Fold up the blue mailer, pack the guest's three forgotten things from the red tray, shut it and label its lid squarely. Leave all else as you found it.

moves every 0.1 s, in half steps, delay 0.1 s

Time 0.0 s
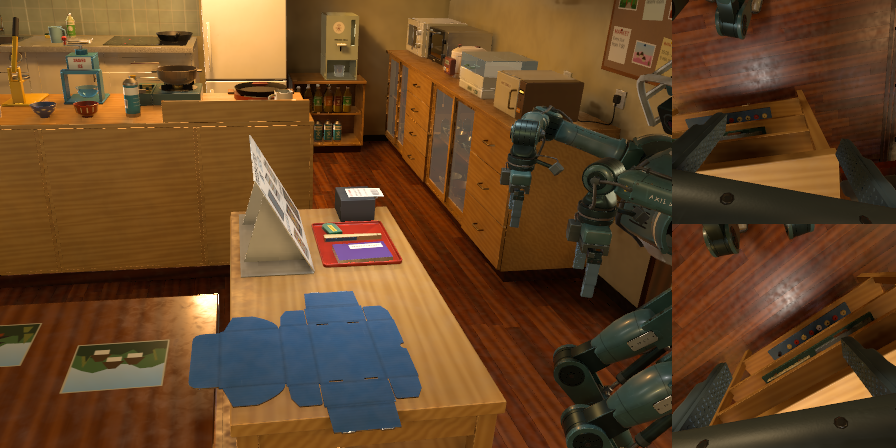C524 R618652609500600500478500402110e650608676 L626649518500600501478501403110e683602470

hold
R500494500 L500496500
R500482500e500482500 L500482500e500482500
R500466500e500466500 L500466500e500464500
R500454500e500456500 L500454500e500456500
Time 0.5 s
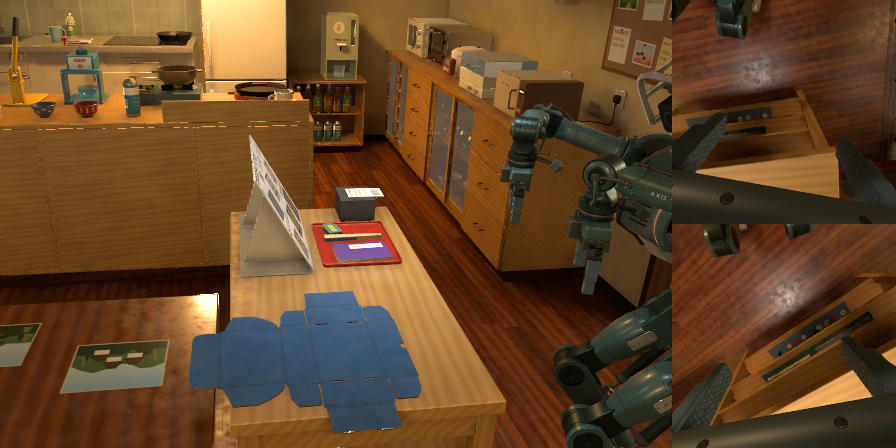C524 R618649609500600500478500402110e650606676 L626646518500600501478501403110e684600470

R500448500e501454498 L500448500e501454503
R500456500e501458498 L500456500e500458500
R500460500e500460500 L500460500e500460500
R500462500e500460500 L500460500e500460500
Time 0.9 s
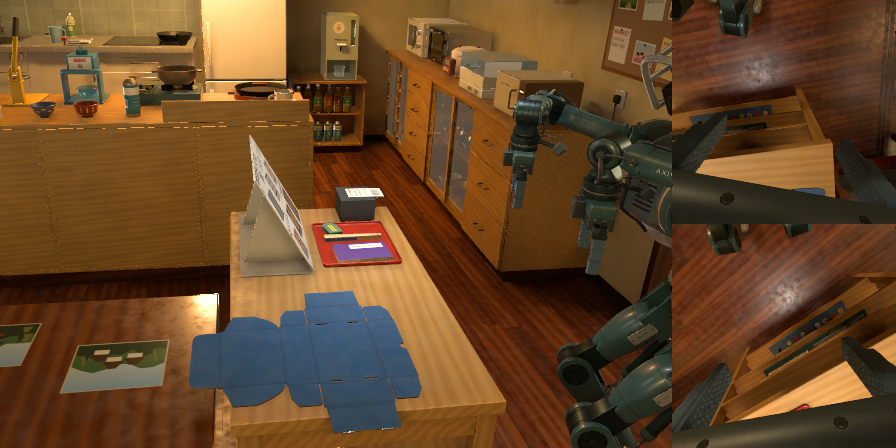C524 R618639609500600500478500402110e650597676 L626636518500600501478501403110e684591470

R500460500e500460500 L500460500e500460500
R500466500e499462502 L500464500e498462499
R500476500e499468502 L500476500e499468497
hold
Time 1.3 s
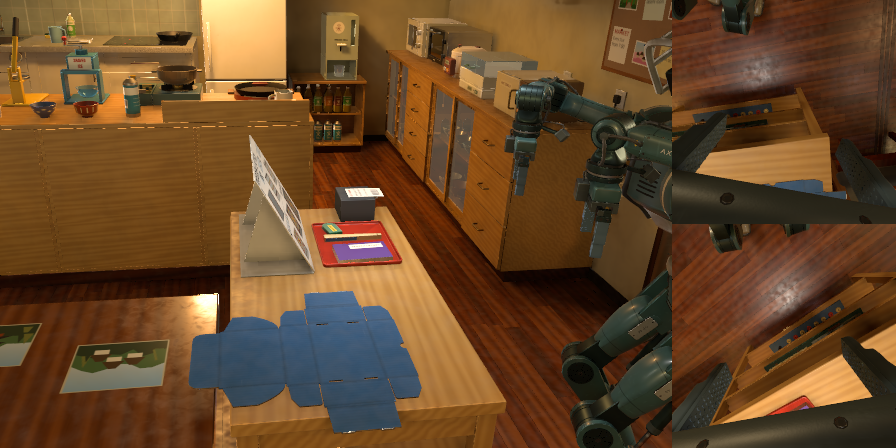C524 R618631609500600500478500402110e650588676 L626627518500600501478501403110e684582470

hold
hold
hold
hold
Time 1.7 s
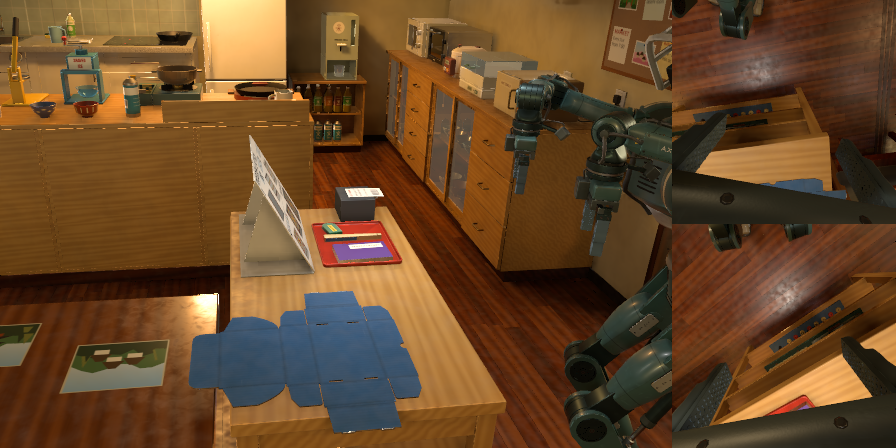C524 R618631609500600500478500402110e650586676 L626627518500600501478501403110e684580470

hold
B503504504
B507509510
B511515516
B515520521
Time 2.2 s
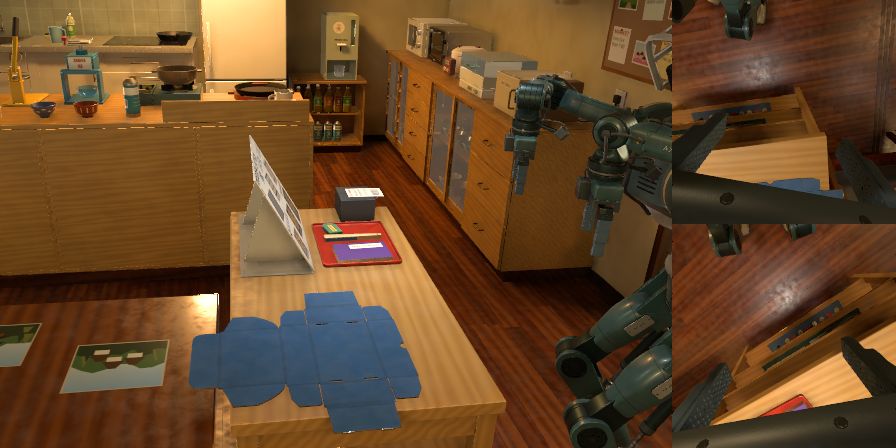C524 R616630607500600500479500402110e647586674 L625627516500600501479501402110e684580468

B519525526
B522529530
B524532534
B525535536
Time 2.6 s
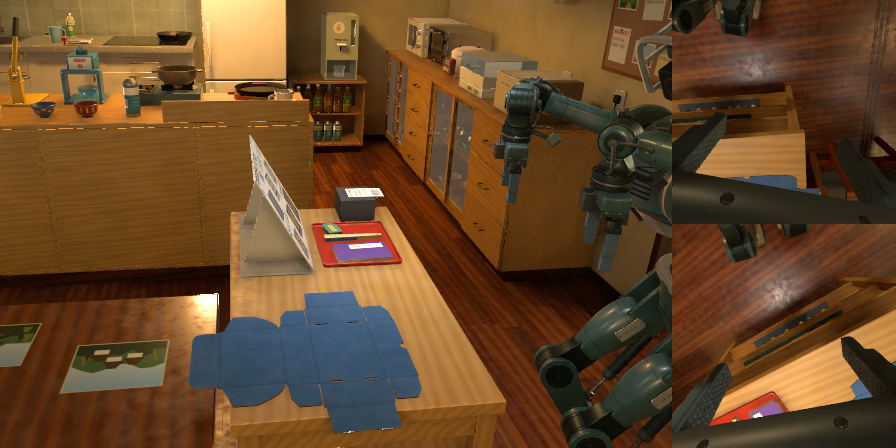C524 R605631590500600500487500401110e632586660 L622627500500600501486501401110e683580457

B526536538
B527537539
B527536539
B526535537
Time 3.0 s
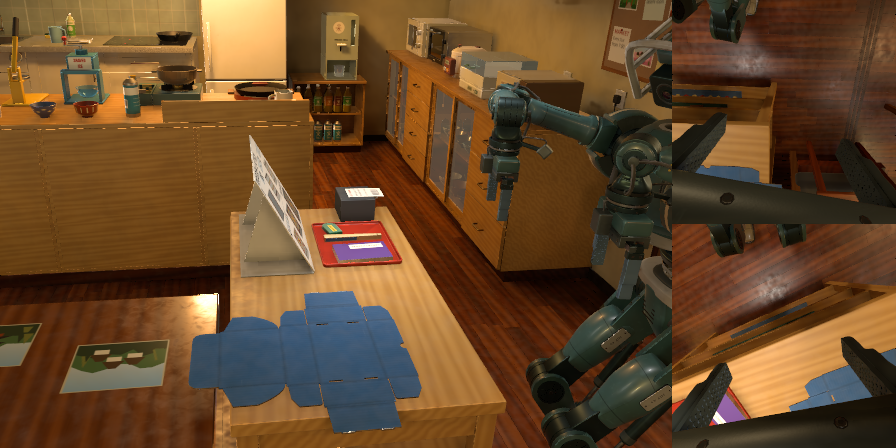C524 R592631564500600500498500400110e610586636 L619627476500600501498501400110e685580441

B524533534
B522530531
B519526528
B516522523
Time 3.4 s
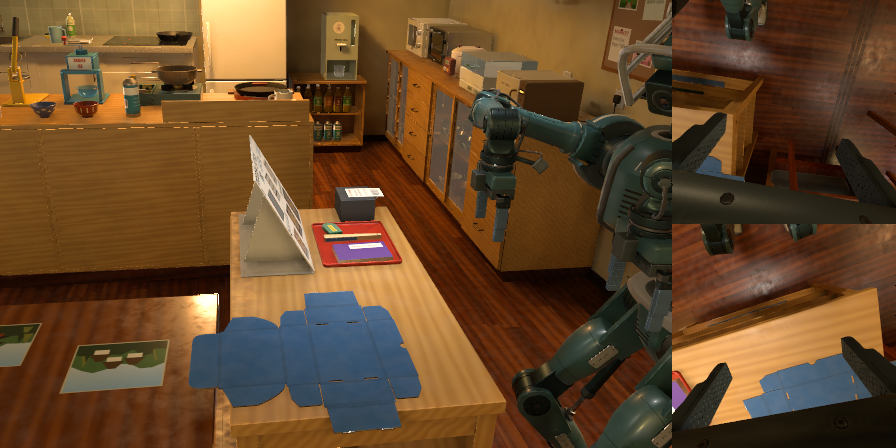C524 R583631538500600500509500400110e593586612 L618627454500600501509501400110e688580426

B513517518
B509511512
B504505506
hold
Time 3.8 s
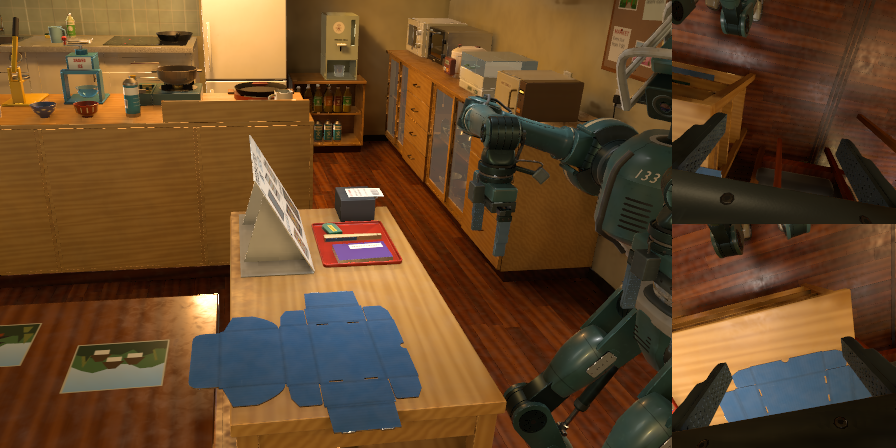C524 R579631524500600500515500401110e585586598 L619627442500600501514501401110e690580418

hold
hold
hold
hold
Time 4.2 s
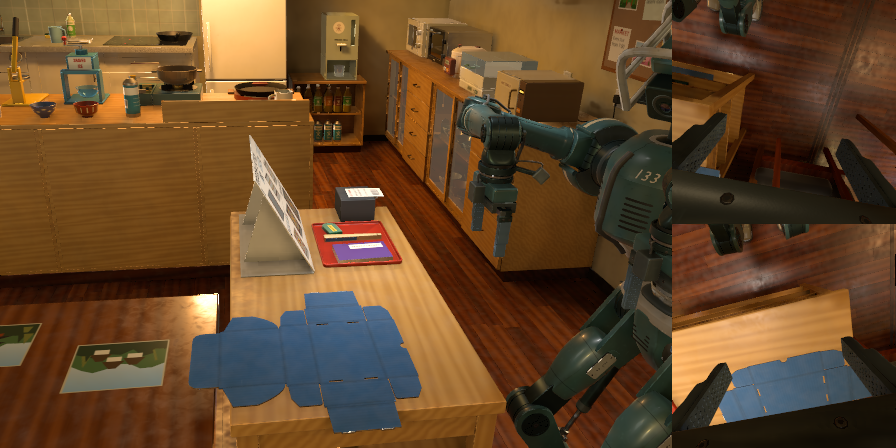C524 R579631524500600500515500401110e585586598 L619627442500600501515501401110e691580418

R497502501500502500466 L492500494498502505466
R481508505496510500500 L451504467485510528500
R464514508491518500500 L409508438471518551500
R456518511488522501500 L392502428463526560500e511538490
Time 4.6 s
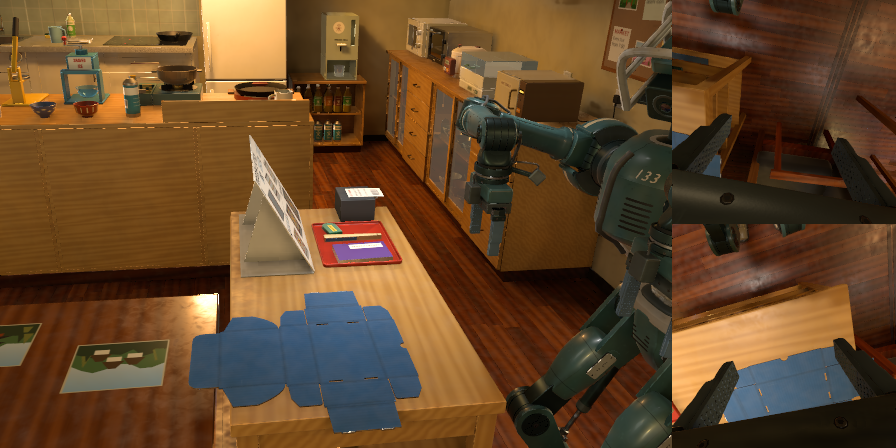C524 R576632524500600498510498401091e584587599 L612628437485599494510495401097e691582417

R455518513488524501500 L393490431460530561500e519524497
R456518511488524501500 L399478442459536558500e521510503
R456518511488524501500 L404470455456540555500
R454518510488524501500 L408464470452542553500
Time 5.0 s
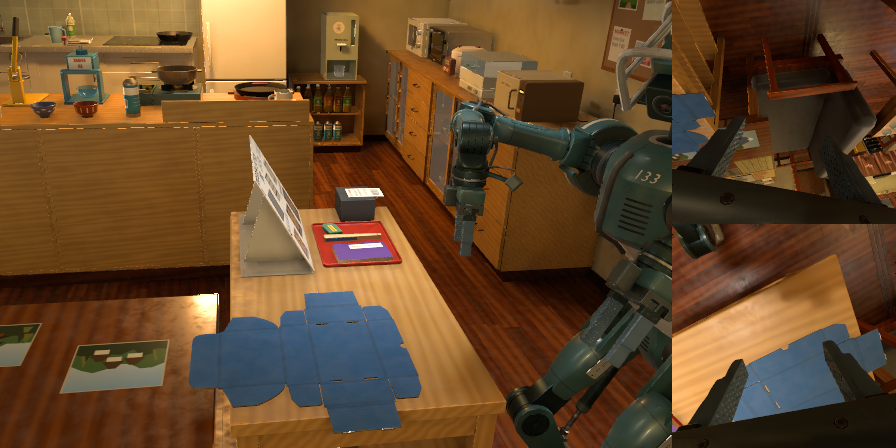C524 R566636527498599489492489401076e584590605 L590625424442578477494468406076e694588416

R454518510490522502500 L413460488451546551500
R456516511489522504500 L419458510450550548500
R456516511488524503500 L423456530447552546500
R455518513488524501500 L429460552445554546500
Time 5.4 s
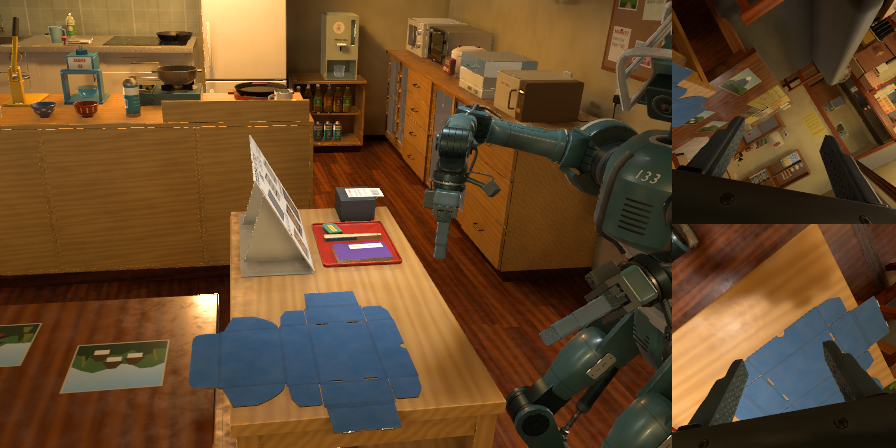C524 R556639529493598481475480405076e583594610 L571617423411542482483432428076e694591415

R453518512488522501500 L437464573448558543500
R454518510488522501500 L451466605461564544500
R456516511488524501500 L466468636474574543500
R455516513488524501500 L485470647479578543500
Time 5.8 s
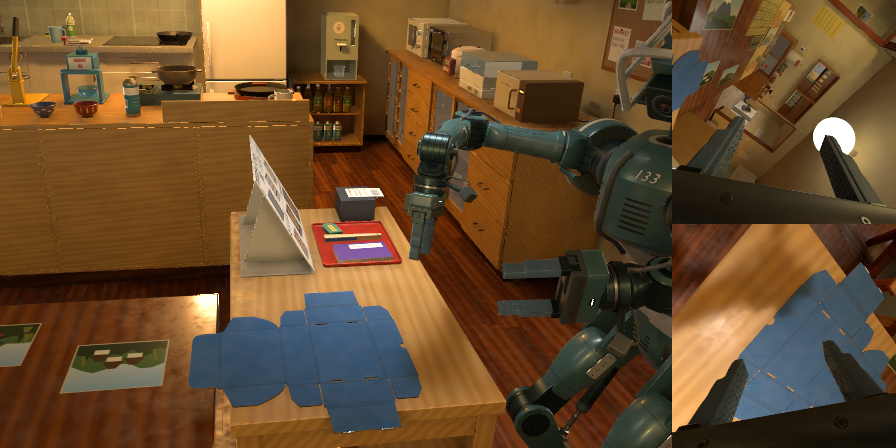C524 R546643531489596474459472413076e583598613 L559609443402508518486408463076e687601412

R453518512490524502500 L501474641478576545500
R453518512490524502500 L505490622469566545500
R456516511488522501500 L501514601458554545500
R455516513488522501500 L488544582443540545500
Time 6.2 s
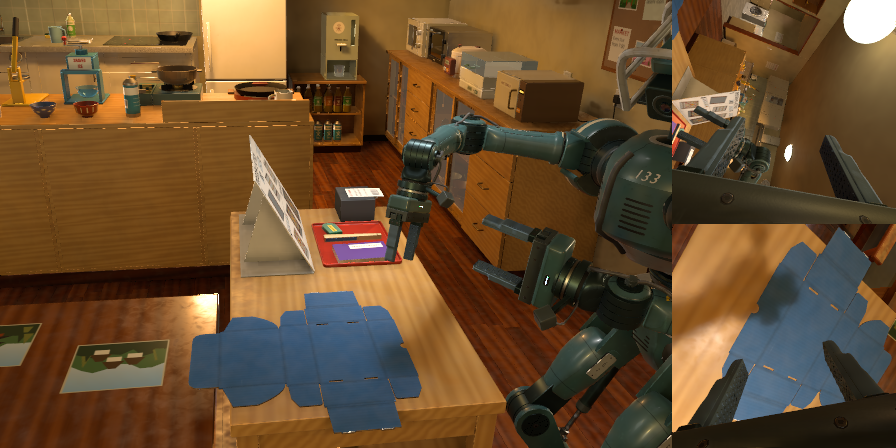C524 R536647534483594469445465424076e583601616 L560606471426488566504401487076e674615411

R453516512488524501500 L473566567430528544500
R453518512488524501500 L462580557426524544500
R453516512489524504500 L456588550425526541500e418512523
R455516513489522504500 L446594542423524540500
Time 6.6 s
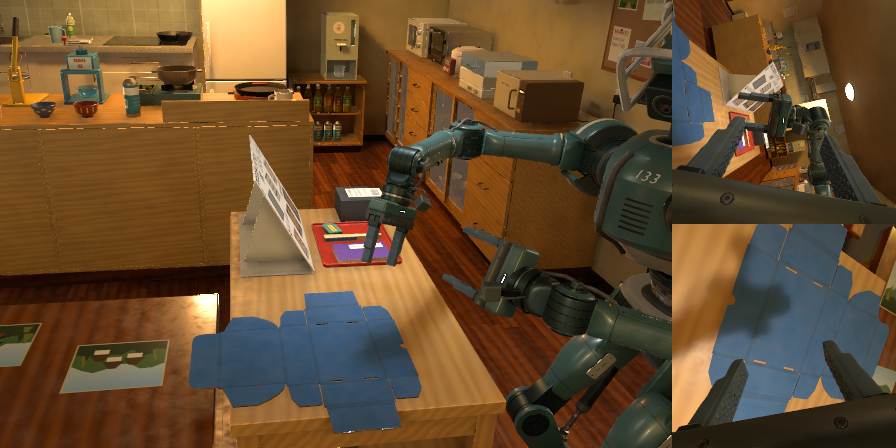C524 R526651537476590465433458439076e583605617 L553621486445505583539413531076e657624415

R455518513488522501500 L437594533422522542500
R452516514488524501500 L429594528423522540500
R453516512488524501500 L422592522421522540500
R455516513488522501500 L418588518418524538500
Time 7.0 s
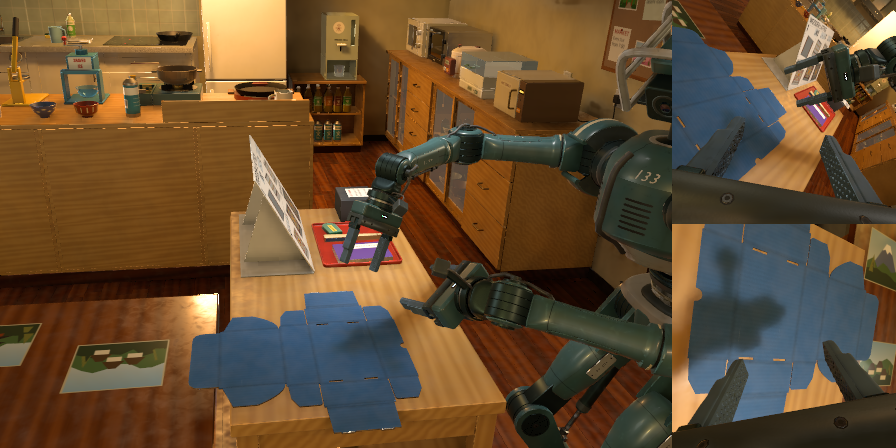C524 R516654540468587462424453455076e583608617 L539641494454537581569459559076e639626423

R455516513488522501500 L415580515416526537500
R455516513488524501500 L413568509414528536500
R455516513490524502500 L412556507410530535500
R452516514489524504500 L408532501404530534500
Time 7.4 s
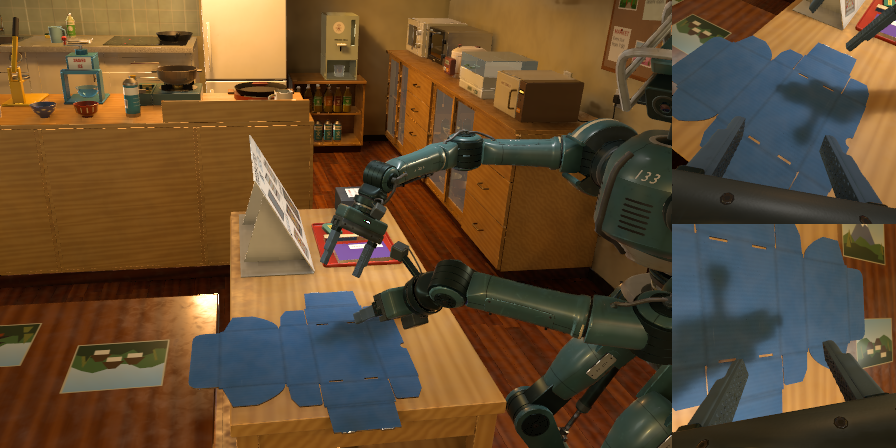C524 R506658543461583461418449474076e583611615 L521658497454569556586518548076e619622437

R454520510490522502500 L409512497405528532500
R462532496493514501500 L429518503438518521500
R470544478 L453538512477506507500
R477552472 L467556511
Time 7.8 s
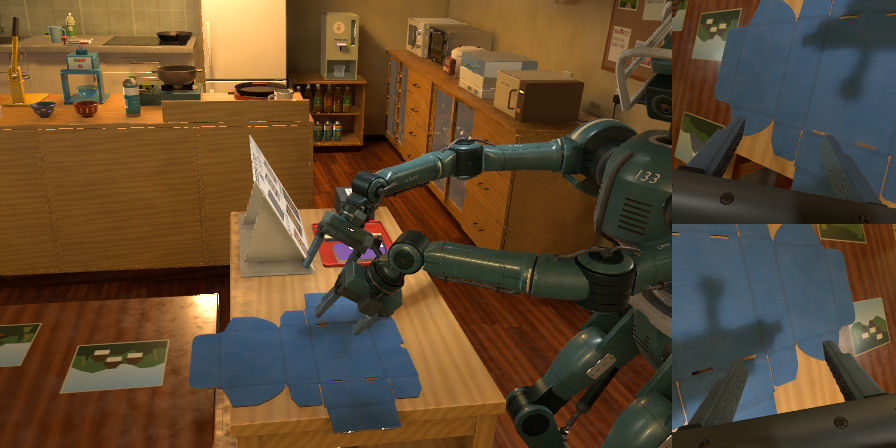C524 R497664543455581462416447488076e582615610 L504663498446581523584552512076e605614457

R482554477 L474558515
R488560488 L484560511
R493558495 L492558503501498503500
R498536499 L498538499
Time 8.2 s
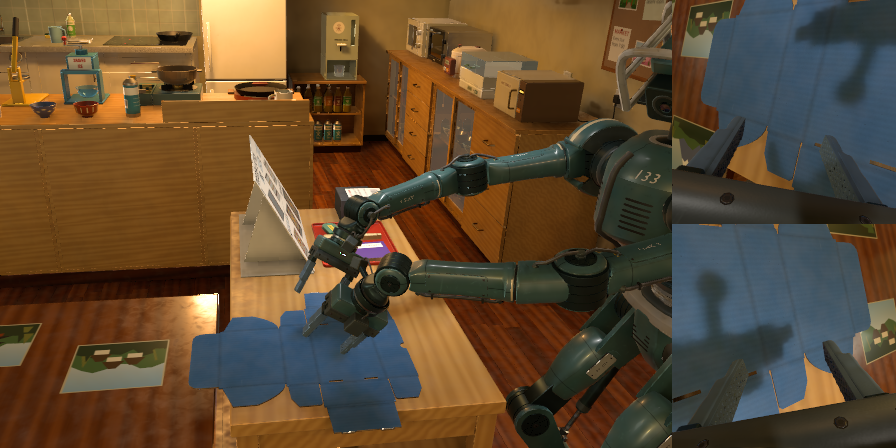C524 R493676539455581462416447487076e583621597 L499676501446581523584553512076e602620468

R500512500 L500512500
hold
hold
R498522499 L500530504
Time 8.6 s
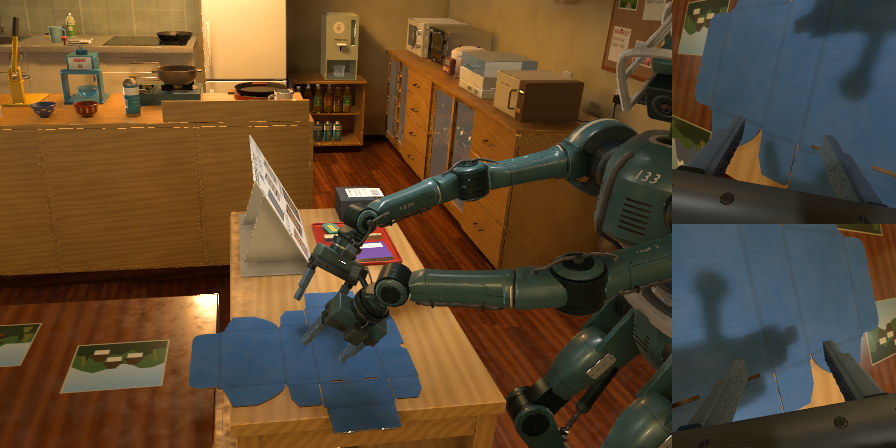C524 R493679539455580462416447487076e583623595 L499679501445580523584553513076e602623470

R496542498 L499556508
R499542497 L499550508
R500524500 L499526502
R500516500 L501516498
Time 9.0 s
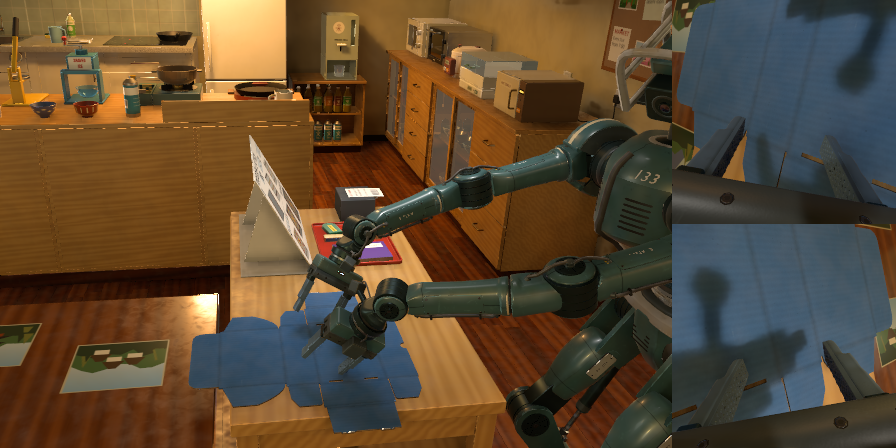C524 R493686539455581462416447487076e585626590 L499688502445580523584553513076e602627474

R498516499 L500518500
L500518500
R498514499
hold
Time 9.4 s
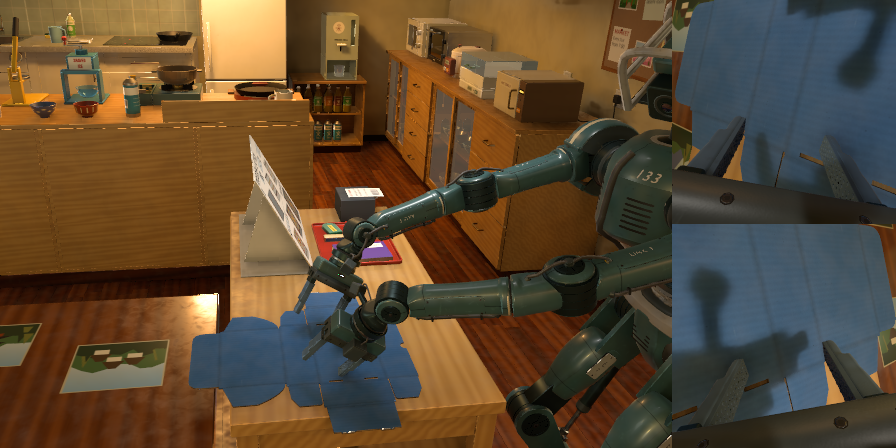C524 R493687539455581462416447488076e586627586 L499689502445580523583554513075e602628476

hold
R511510500 L514514502499500497500
R529514504501500498500 L531516505500500496500
R545516507500500496500 L544516509
R561518510501500492500 L561518511501500494500
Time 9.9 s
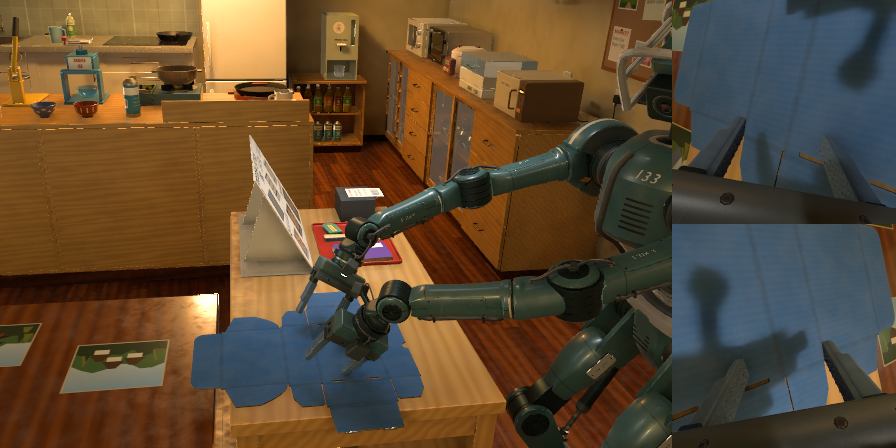C524 R495687539454580462416447488075e584627595 L501688502445581523584553513074e603628470

R578520511502500490500e501488588 L577520514500500489500e528486427
R593520513502498490500 L591522516501502487500e526482431
R601522514502498490500 L599522518501502487500e531488435
R606524516503500488500 L606524518501500487500
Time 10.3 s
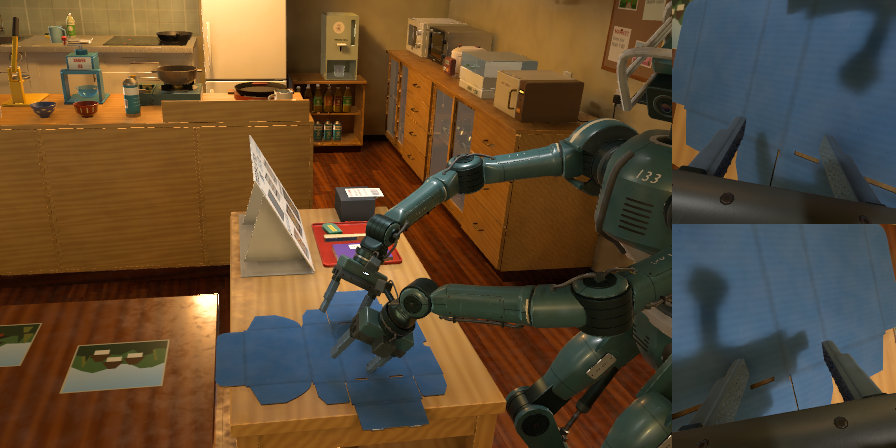C524 R509687541458582462414450487075e584624614 L516689504448582523586550513074e608624455

R611524516502500486500 L607524519501500487500
R611524516501500487500 L609524520502500486500
R611524516503500488500 L607524519502500486500
R609524515503500488500 L606524518501500487500
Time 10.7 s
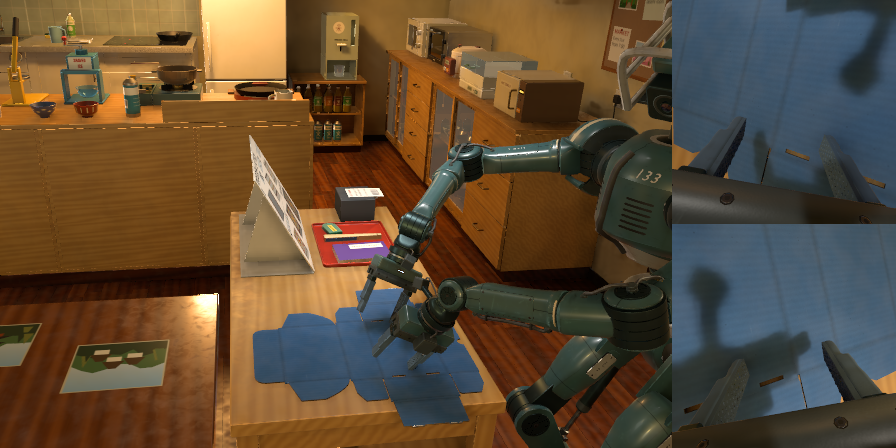C524 R531688545463585463412455487074e587622628 L537689507453585524588544514074e614622443

R605524514503500488500 L602524517501500487500
R598522515501500487500 L598524517501500487500
R590524514501500487500e515504526 L589524515502502490500e520504478
R578522511502500490500 L577522514501500492500
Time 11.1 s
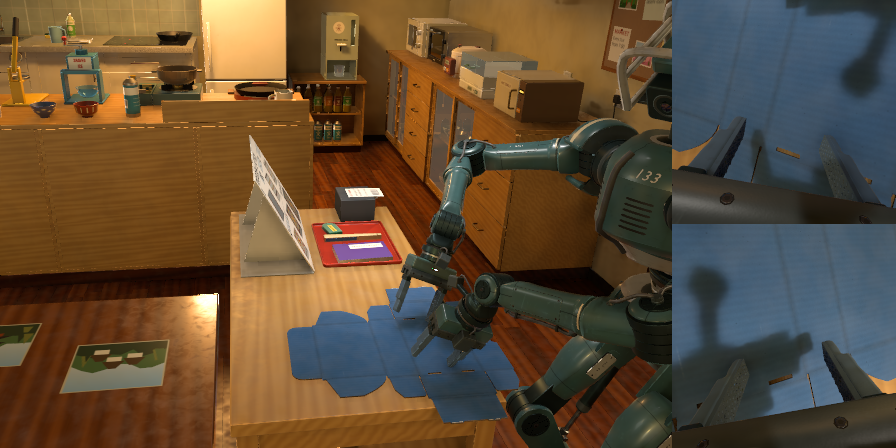C524 R551689547468587464409461486075e591622637 L556690510459588525591539514074e620622436

R564520509 L563522510500500491500
R541520505 L541520507
hold
R510516502502500496500
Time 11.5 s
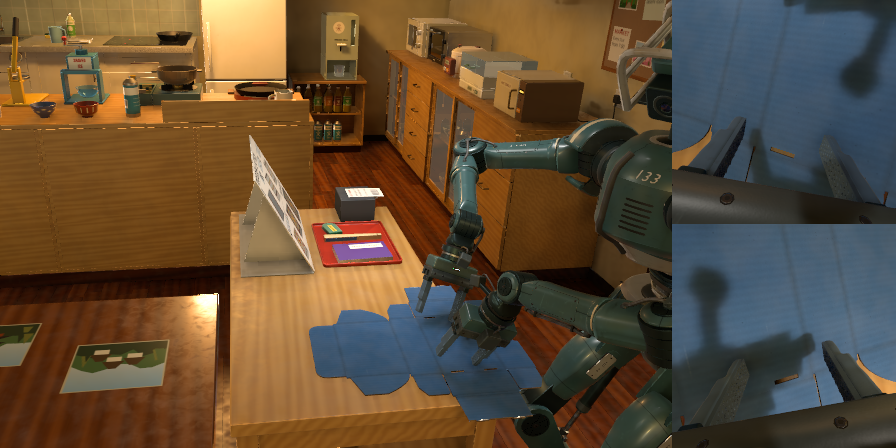C524 R563689549471589464408464486075e593622640 L568690512462589525592535514074e623622433

R508516501
hold
R509512500499500497495 L508508497503500497460
R516494494492502492500 L504478480511500494460
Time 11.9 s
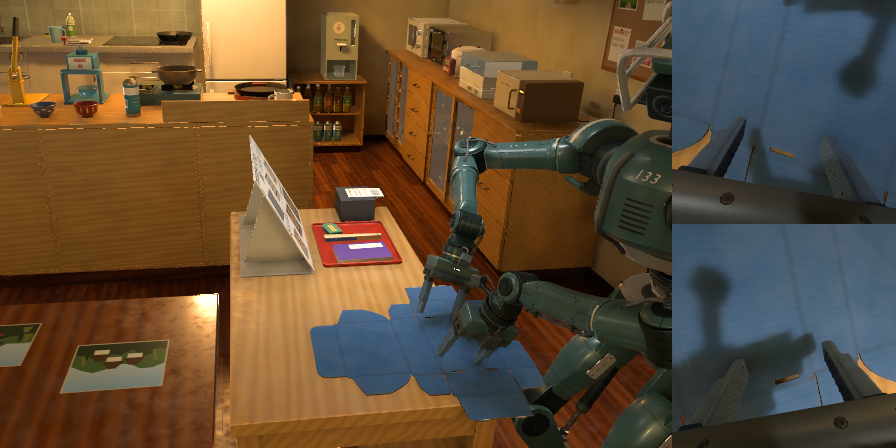C524 R563690549472589464407465486075e593622640 L568691512462589526593535514074e623622433

R520478485483504488500 L496448459519500491460
R525482474471508483500 L483444440536500488460
R527498468461512479500 L474464430550500481460e567512457
R529506465459512475500 L468476425555500480460e556534472
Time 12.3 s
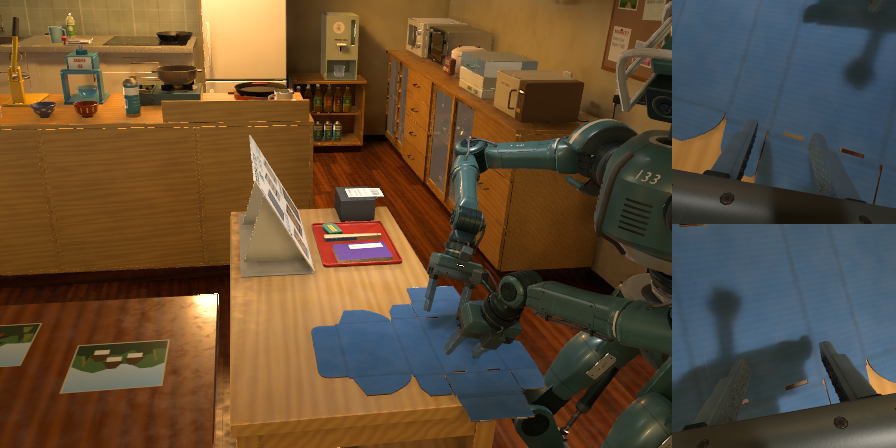C524 R567687546478586454404472493070e595623643 L567683504469587540595525519047e631618425

R530508463457510474500 L463482427554500482462
R530506463457510474500 L442496439546498490500
R525508467462510477500 L423514453538496497500
R519518476478506486500 L409530464528494501500
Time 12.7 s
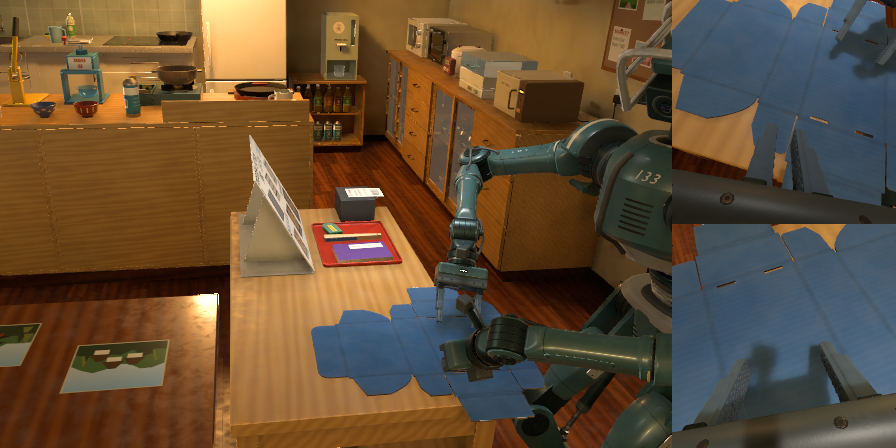C524 R573688538488571430401491507070e600631646 L557679489479569570597503525011e638626423

R513526481491502496500 L406538470520490504500
R509520491498500510500 L436528482511492505500
R505508498498500525500 L475514493
R506502501497500531500
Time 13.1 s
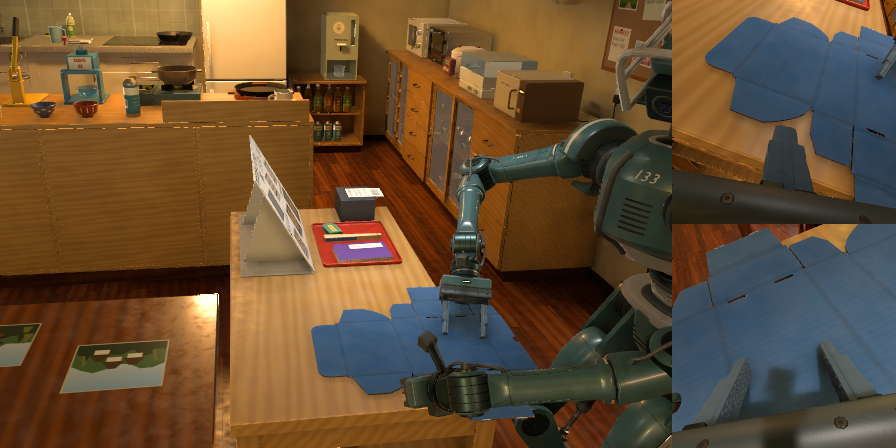C524 R576692534489563423401495511070e602636646 L540686483475556579595499530000e627636434

R504502502497500531500 L499502502
R501502503498500530500 L493510516504500502500
R501502503497500527500 L484520537510502502500
R501502503498500523500 L478524549514504504500
